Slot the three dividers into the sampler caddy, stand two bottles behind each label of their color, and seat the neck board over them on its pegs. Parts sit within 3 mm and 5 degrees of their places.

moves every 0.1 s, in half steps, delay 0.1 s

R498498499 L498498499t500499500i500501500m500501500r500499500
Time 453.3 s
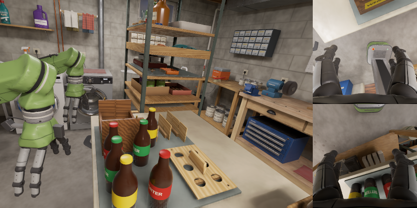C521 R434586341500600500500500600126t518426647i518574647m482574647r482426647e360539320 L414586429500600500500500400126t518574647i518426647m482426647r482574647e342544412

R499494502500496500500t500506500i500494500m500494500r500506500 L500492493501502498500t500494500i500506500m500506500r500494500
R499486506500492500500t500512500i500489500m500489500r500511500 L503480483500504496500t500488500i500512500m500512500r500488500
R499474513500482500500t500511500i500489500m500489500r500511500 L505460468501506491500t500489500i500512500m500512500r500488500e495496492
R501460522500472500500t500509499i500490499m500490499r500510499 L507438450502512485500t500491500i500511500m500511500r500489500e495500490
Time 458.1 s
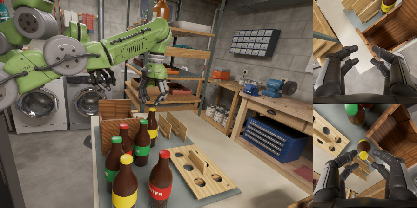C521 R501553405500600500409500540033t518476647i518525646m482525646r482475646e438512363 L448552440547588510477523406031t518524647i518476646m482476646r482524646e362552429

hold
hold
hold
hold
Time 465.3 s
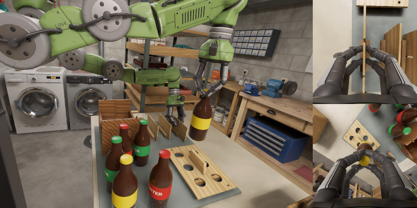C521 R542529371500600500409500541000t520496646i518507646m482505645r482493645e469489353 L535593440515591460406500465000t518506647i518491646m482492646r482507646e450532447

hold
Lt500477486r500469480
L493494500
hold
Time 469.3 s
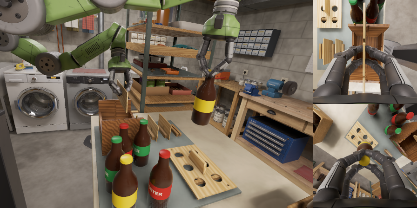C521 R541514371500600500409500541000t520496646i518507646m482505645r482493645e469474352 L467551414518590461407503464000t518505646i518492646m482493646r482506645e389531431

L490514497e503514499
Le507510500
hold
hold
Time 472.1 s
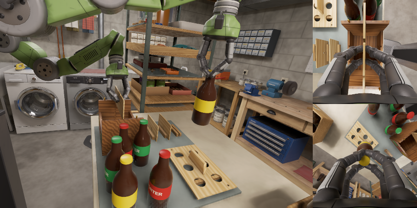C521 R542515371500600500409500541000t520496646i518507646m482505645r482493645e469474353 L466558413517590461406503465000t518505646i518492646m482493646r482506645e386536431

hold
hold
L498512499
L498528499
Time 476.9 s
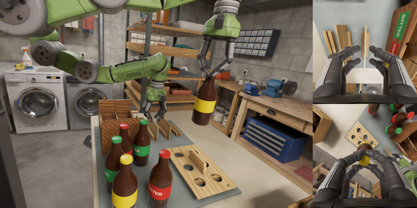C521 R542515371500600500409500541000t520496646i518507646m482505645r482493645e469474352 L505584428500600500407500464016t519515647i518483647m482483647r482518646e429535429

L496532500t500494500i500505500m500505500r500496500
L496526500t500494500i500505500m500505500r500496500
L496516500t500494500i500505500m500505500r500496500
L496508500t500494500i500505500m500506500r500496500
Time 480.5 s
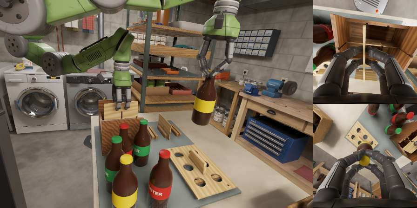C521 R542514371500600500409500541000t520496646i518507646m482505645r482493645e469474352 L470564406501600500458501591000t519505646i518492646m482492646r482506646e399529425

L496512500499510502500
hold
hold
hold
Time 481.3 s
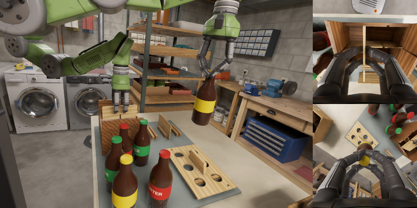C521 R542515371500600500409500541000t520496646i518507646m482505645r482493645e469474353 L469567406500600498465502594000t519505646i518492646m482492646r482506646e398531425

L496504500
L497508501499500502500
L497510501e503500499
L496510500
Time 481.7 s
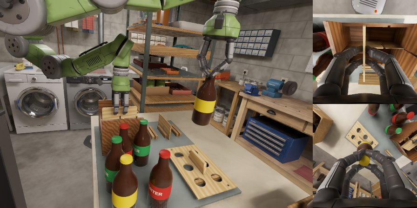C521 R542515371500600500409500541000t520496646i518507646m482505645r482493645e469474353 L469568406499600498465502594000t519505646i518492646m482492646r482506646e398532425

L496508500
hold
L497500501
hold
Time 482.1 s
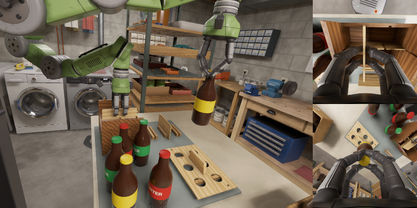C521 R542515371500600500409500541000t520496646i518507646m482505645r482493645e469474353 L469570405499600498465502594000t519505646i518492646m482492646r482506646e398533425

hold
hold
hold
L496512500
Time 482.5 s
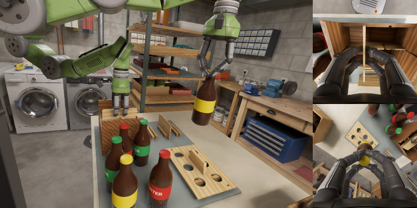C521 R542515371500600500409500541000t520496646i518507646m482505645r482493645e469474353 L469570406499600498465502594000t519505646i518492646m482492646r482506646e398533426

L497528501
L498546499
L497558501
L497556501
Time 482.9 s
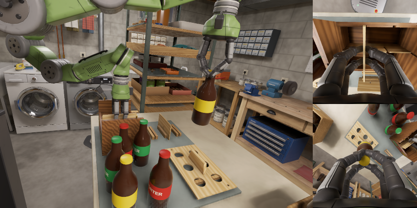C521 R542515371500600500409500541000t520496646i518507646m482505645r482493645e469474353 L469578405499600498465502594000t519505646i518492646m482492646r482506646e398537426

L497544501
L496530500
L496522500t500477485i500533479r500471482
L497514501
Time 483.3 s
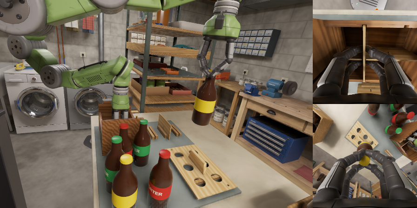C521 R542515371500600500409500541000t520496646i518507646m482505645r482493645e469474353 L469587406499600498465502594000t519505646i518492646m482492646r482506646e396543426

L497510501
hold
hold
Lt500482490i500526485m500525486r500477487
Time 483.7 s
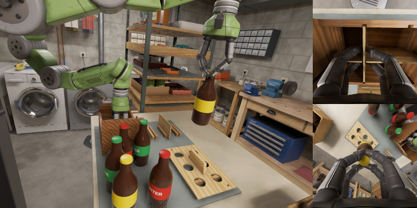C521 R542515371500600500409500541000t520496646i518507646m482505645r482493645e469474353 L469589406500600498465502594000t519505645i518492646m482492646r482506646e396544426

L496500500t500494497i500510496m500509496r500492496
Lt500501500i500499500m500499500r500501500
L496496500t500501500m500499500r500501500
L496484500t500501500i500498500m500498500r500501500
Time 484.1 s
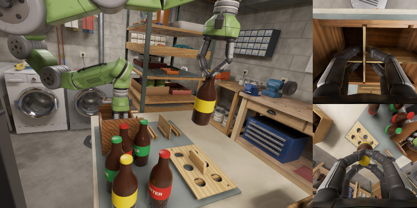C521 R542515371500600500409500541000t520496646i518507646m482505645r482493645e469474352 L469589406500600498465502594001t519507646i518490646m482491646r482508646e396544426

L497466501t500502500i500498500m500498500r500501500
L499442502499490497500t500506500i500495500m500495500r500506500
L498428503500480496500t500512500i500489500m500489500r500512500
L501430510500470496500i500492500m500491500
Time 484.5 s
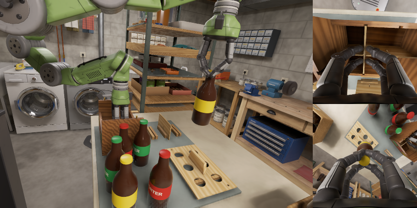C521 R542515371500600500409500541000t520496646i518507646m482505645r482493645e469474353 L469580406501600498461503592009t519511646i518486646m482487646r482511646e396540426

L504440516499466497500t500507500
L508454526498464499500i500498500
L514468532500464500500
L519482537501462503500
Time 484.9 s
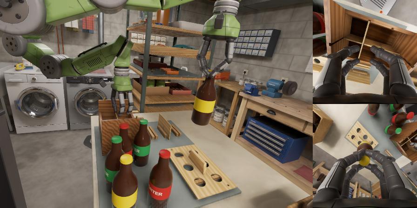C521 R542515371500600500409500541000t520496646i518507646m482505645r482493645e469474352 L471568410504600498439504579025t519520646i518480646m482479646r482520646e397532427

L526490539501462503500
L531496537500464500500
L538500534500464500500
L546504532502464501500
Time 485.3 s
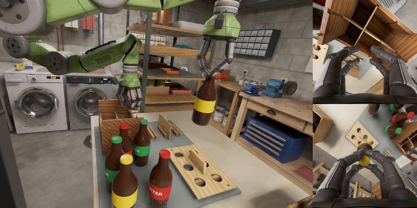C521 R542515371500600500409500541000t520496646i518507646m482505645r482493645e469474353 L477567418502600498419503559025t519521646i518479646m482479646r482521646e402528428

L551506531502464501500
L555508529500462500500
L557508525501462498500
L558506524501464498500
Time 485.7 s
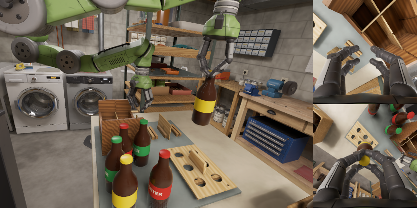C521 R542515371500600500409500541000t520496646i518507646m482505645r482493645e469474353 L491569425500600499405501531025t519521646i518479646m482479646r482521646e415525429

L558506521501464498500
L559508519501464498500
L557508518501464498500
L558508516501462498500
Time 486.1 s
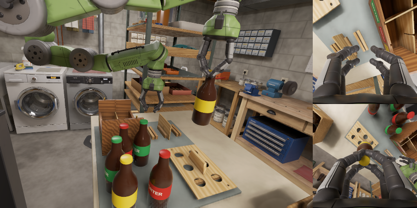C521 R542515371500600500409500541000t520496646i518507646m482505645r482493645e469474353 L502571429499600500400500508025t519521646i518479646m482479646r482521646e425523430

L557510514501462498500
L556512513501464498500
L550516509502466497500
L538520507502470497500
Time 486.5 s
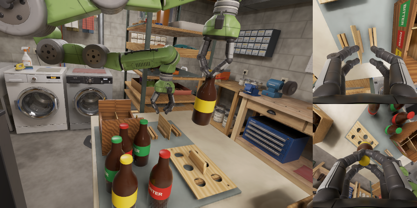C521 R542515371500600500409500541000t520496646i518507646m482505645r482493645e469474352 L515574433498600500402498480025t519521646i518479646m482479646r482521646e437517431

L524522503499476497500
L511520502499484497500
L502518501501492498500
hold
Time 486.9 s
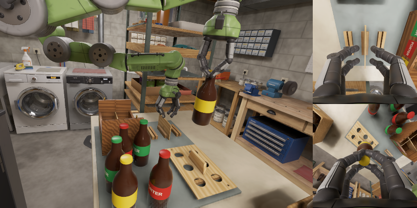C521 R542515371500600500409500541000t520496646i518507646m482505645r482493645e469474353 L521579434499600500406499465025t519521646i518479646m482479646r482521646e443516432

hold
hold
hold
L494510499499500497500t500496500i500505500m500504500r500496500
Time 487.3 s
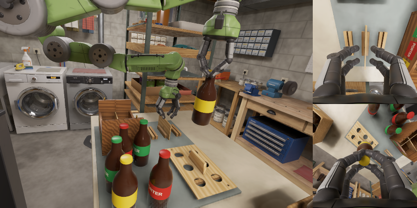C521 R542515371500600500409500541000t520496646i518507646m482505645r482493645e469474352 L521579434499600501407499465025t519521646i518479646m482479646r482521646e443516432

L493522500
L493530500t500496500m500504500r500496500
L494532499t500496500i500505500m500504500r500496500e504518500
Re504496500 L494532499t500496500i500505500m500504500r500496500e504520500
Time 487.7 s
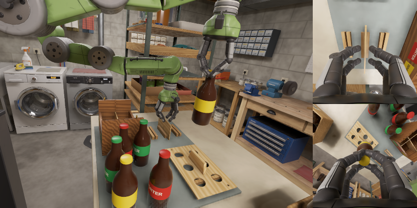C521 R542515371500600500409500541000t520496646i518507646m482505645r482493645e469474352 L520585434500600500407500464017t519516646i518484646m482483646r482517646e442519432

Rm500481490 L496528500t500496500i500505500m500504500r500496500
L497516501t500496500i500505500m500504500r500496500
L496508500t500496500i500505500m500504500r500496500
L496502500t500496500i500505500m500504500r500496500
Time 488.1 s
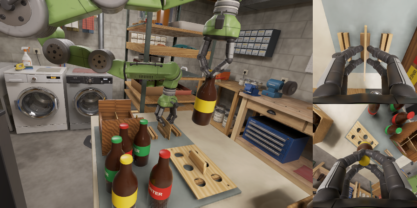C521 R542515371500600500409500541000t520496646i518507646m482504645r482493645e469473352 L520590434500600500407500465006t519511646i518489647m482488646r482512646e442522432

Lt500496500i500505500m500505500r500496500
Lt500501500i500501500m500505500r500496500
L496498500500498500500i500500499m500505500r500495500
Lt500494498i500509496m500506497r500493497
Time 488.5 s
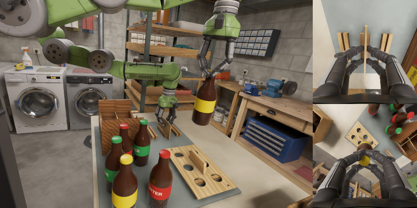C521 R542515371500600500409500541000t520496646i518507646m482504645r482493645e469473352 L520591434500600500407500464002t519510647i518491647m482492647r482509647e442522432

Lt500484493i500522489m500519489r500480489
L496496500t500477488i500532480m500530480r500469480
L496482500t500477486i500534477m500533478r500468478
L496464500498502499500i500534478m500532479r500468479
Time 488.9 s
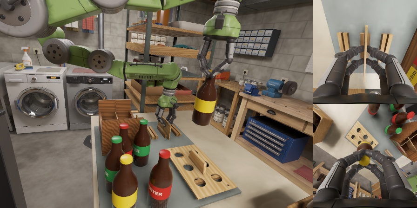C521 R542515371500600500409500541000t520496646i518507646m482504645r482493645e469473352 L520590434500600500407500464000t519507646i518494646m482493646r482507646e442522432

L496444500500508500500
L495432501500516500500r500469480
L495440501500526500500
L493454503500532500500
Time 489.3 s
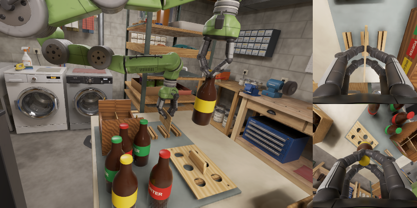C521 R542515371500600500409500541000t520496646i518507646m482504645r482493645e469473352 L520578434501600500404501472000t519507646i518494646m482493646r482507646e441518432

L491462504500536500500
L485462505500538500500
L480456506502538501500
L475452506502536501500
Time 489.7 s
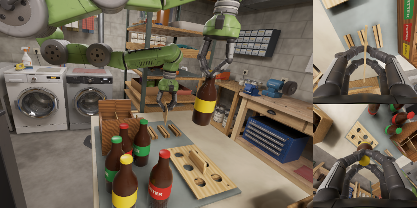C521 R542515371500600500409500541000t520496646i518507646m482504645r482493645e469473352 L518569435501600500400501502000t519507646i518494646m482493646r482507646e439516432

L470452503500536500500
L463458499500538500500
L459470491502538501500
L451482484501536503500
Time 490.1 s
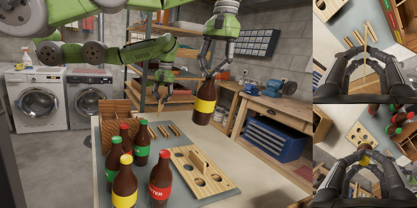C521 R542515371500600500409500541000t520496646i518507646m482504645r482493645e469473352 L512561435502600500404502526000t519507646i518494646m482493646r482507646e436515432

L436494478501536503500
L419500475500538500500
L404508473500538500500
L395510472502536501500
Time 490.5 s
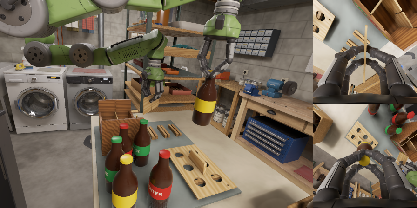C521 R542515371500600500409500541000t520496646i518507646m482504645r482493645e469473352 L498560431503600500415502552000t519507646i518494646m482493646r482507646e424518431

L393512473501536503500
L395514472499536502500
L405516475501536503500
L417514478502536504500
